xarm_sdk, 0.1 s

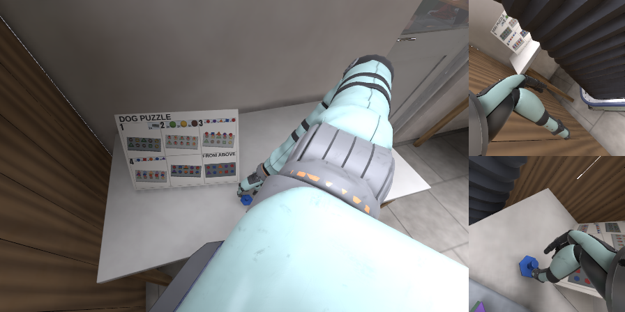R 177 -358 821, 0 0 -100, 70 71 0, 24, tips 13 14 104, 13 64 105, 6 37 62. L 67 330 815, 0 0 -100, -62 79 0, 81, tips 13 10 103, 18 -89 104, 3 -90 105. Base. Head -55 52. Camera 48 -62 1475, 33 -50 -80, -82 -57 3
right.set_servo_cartesian([177.4, -358.1, 820.8, 179.8, 0.1, 135.5])
right.set_gripper_position(253)
right.move_thumb(13.1, 13.7, 104.1)
right.move_index(13.1, 64.0, 105.1)
right.move_middle(5.5, 36.6, 61.8)
left.set_servo_cartesian([66.8, 329.7, 814.9, -179.8, 0.1, -141.8])
left.set_gripper_position(850)
left.move_thumb(12.7, 10.3, 103.3)
left.move_index(17.8, -89.0, 104.3)
left.move_middle(3.4, -89.5, 105.2)
base.move(0.0, 0.0, 0.0)
head.move(-54.9, 52.1)

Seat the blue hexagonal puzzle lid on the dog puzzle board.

right.set_servo_cartesian([177.4, -358.1, 816.2, 179.8, 0.1, 135.5])
right.set_gripper_position(236)
right.move_thumb(13.1, 16.2, 104.1)
right.move_index(13.1, 61.5, 105.1)
right.move_middle(5.5, 36.7, 61.7)
